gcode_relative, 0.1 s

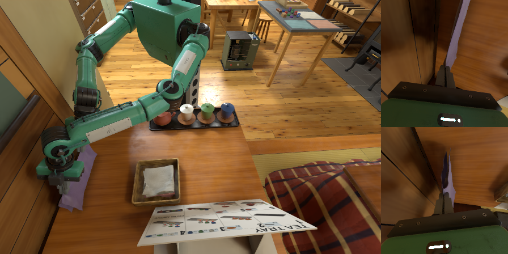R 770 215 135, 58 21 -79, -66 69 -30, 2. L 890 328 133, 40 -1 -92, -66 69 -29, 2. Base. Camera 788 784 725, -51 -40 -76, -64 76 2

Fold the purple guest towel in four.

T1 G91 G1 X0.0 Y0.0 Z0.0 A0.0 B0.0 C0.0 S2.1
T2 G91 G1 X0.0 Y0.0 Z0.0 A-0.1 B-0.2 C0.0 S3.6
